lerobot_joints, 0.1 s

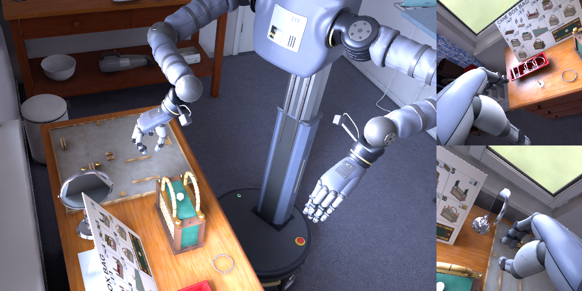R joints 68 15 -77 83 31 -101 98, 612 -67 302, 1 1 -100, 79 -61 0, 22, tips 15 29 124, 24 65 125, 6 65 125, -10 40 66, -22 39 59. L joints 47 94 -57 117 76 -44 20, 460 420 363, 0 0 -100, -99 17 0, 96, tips 15 12 123, 21 -106 124, 4 -106 125, -13 -107 122, -28 -104 102. Torso joints 899. Base. Camera 1247 684 1202, -58 -46 -67, -68 73 9
{"right_j1.pos": 67.7, "right_j2.pos": 14.7, "right_j3.pos": -76.5, "right_j4.pos": 83.1, "right_j5.pos": 30.9, "right_j6.pos": -100.6, "right_j7.pos": 97.9, "right_grip.pos": 23, "right_thumb_x.pos": 14.7, "right_thumb_y.pos": 28.6, "right_thumb_z.pos": 124.4, "right_index_x.pos": 23.9, "right_index_y.pos": 65.1, "right_index_z.pos": 125.4, "right_middle_x.pos": 6.5, "right_middle_y.pos": 65.2, "right_middle_z.pos": 125.3, "right_ring_x.pos": -9.6, "right_ring_y.pos": 40.1, "right_ring_z.pos": 65.9, "right_little_x.pos": -21.6, "right_little_y.pos": 38.7, "right_little_z.pos": 59.3, "left_j1.pos": 47.1, "left_j2.pos": 94.3, "left_j3.pos": -57.1, "left_j4.pos": 116.7, "left_j5.pos": 76.2, "left_j6.pos": -44.1, "left_j7.pos": 19.5, "left_grip.pos": 100, "left_thumb_x.pos": 15.1, "left_thumb_y.pos": 12.0, "left_thumb_z.pos": 123.1, "left_index_x.pos": 21.1, "left_index_y.pos": -105.7, "left_index_z.pos": 124.2, "left_middle_x.pos": 4.0, "left_middle_y.pos": -106.2, "left_middle_z.pos": 125.3, "left_ring_x.pos": -12.5, "left_ring_y.pos": -106.9, "left_ring_z.pos": 121.5, "left_little_x.pos": -28.1, "left_little_y.pos": -104.4, "left_little_z.pos": 102.2, "t1.pos": 899.4, "forward.pos": 0.0, "left.pos": 0.0, "turn_left.pos": 0.0}

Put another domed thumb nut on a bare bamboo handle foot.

{"right_j1.pos": 68.2, "right_j2.pos": 16.9, "right_j3.pos": -74.7, "right_j4.pos": 79.7, "right_j5.pos": 32.0, "right_j6.pos": -106.3, "right_j7.pos": 104.6, "right_grip.pos": 22, "right_thumb_x.pos": 14.9, "right_thumb_y.pos": 28.7, "right_thumb_z.pos": 124.4, "right_index_x.pos": 23.8, "right_index_y.pos": 65.2, "right_index_z.pos": 125.4, "right_middle_x.pos": 6.5, "right_middle_y.pos": 65.2, "right_middle_z.pos": 125.2, "right_ring_x.pos": -9.6, "right_ring_y.pos": 40.0, "right_ring_z.pos": 65.5, "right_little_x.pos": -21.3, "right_little_y.pos": 38.8, "right_little_z.pos": 58.9, "left_j1.pos": 47.1, "left_j2.pos": 94.3, "left_j3.pos": -57.1, "left_j4.pos": 116.7, "left_j5.pos": 76.2, "left_j6.pos": -44.2, "left_j7.pos": 19.5, "left_grip.pos": 100, "left_thumb_x.pos": 15.1, "left_thumb_y.pos": 12.0, "left_thumb_z.pos": 123.1, "left_index_x.pos": 21.1, "left_index_y.pos": -105.7, "left_index_z.pos": 124.2, "left_middle_x.pos": 4.0, "left_middle_y.pos": -106.2, "left_middle_z.pos": 125.3, "left_ring_x.pos": -12.5, "left_ring_y.pos": -106.9, "left_ring_z.pos": 121.5, "left_little_x.pos": -28.1, "left_little_y.pos": -104.4, "left_little_z.pos": 102.2, "t1.pos": 899.0, "forward.pos": 0.0, "left.pos": 0.0, "turn_left.pos": 0.0}
